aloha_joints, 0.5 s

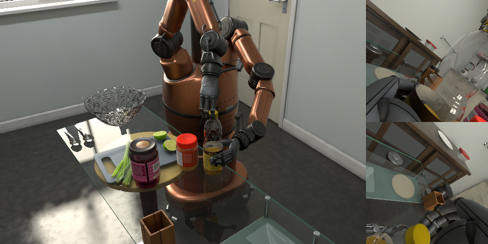R joints -30 37 -42 97 -42 27 71, 573 -273 968, 1 -1 -100, 74 -67 1, 32, tips 13 17 105, 18 62 106, 3 60 105, -10 55 102. L joints 6 114 65 43 24 29 -43, 568 -279 825, -32 -95 0, -95 32 0, 64, tips 13 -5 104, 18 -89 104, 3 -73 105, -11 -74 102. Torso joints 67. Camera 1348 -742 1445, -79 37 -49, 45 89 -5
[0.103, 1.988, 1.141, 0.751, 0.411, 0.507, -0.748, 0.79, 0.013, -0.005, 0.104, 0.018, -0.089, 0.104, 0.003, -0.073, 0.105, -0.011, -0.074, 0.102, -0.519, 0.652, -0.737, 1.684, -0.732, 0.474, 1.246, 0.39, 0.013, 0.017, 0.105, 0.018, 0.062, 0.106, 0.003, 0.060, 0.105, -0.010, 0.055, 0.102, 0.067]

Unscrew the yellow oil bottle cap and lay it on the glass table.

[0.103, 1.988, 1.141, 0.752, 0.411, 0.506, -0.748, 0.51, 0.016, -0.046, 0.094, 0.017, -0.066, 0.108, 0.003, -0.062, 0.103, -0.011, -0.072, 0.102, -0.562, 0.864, -0.821, 1.409, -0.494, 0.930, 1.605, 0.59, 0.013, 0.009, 0.105, 0.018, 0.070, 0.106, 0.003, 0.071, 0.105, -0.010, 0.070, 0.102, 0.067]
